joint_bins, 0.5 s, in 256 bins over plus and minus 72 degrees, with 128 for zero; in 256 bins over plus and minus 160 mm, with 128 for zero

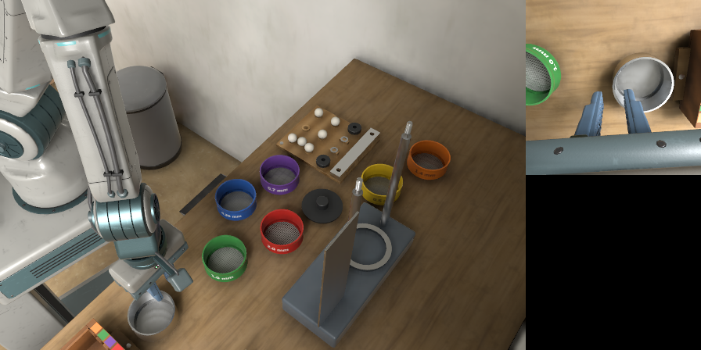R joints 47 23 -37 144 41 22 -45, 108 -292 71, 0 0 -100, -97 -24 0, 24. Torso joints 523. Base. Camera 58 -698 822, 33 51 -79, 80 -60 -5

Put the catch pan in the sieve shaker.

134 131 135 128 135 124 123 55 128 128 128 128
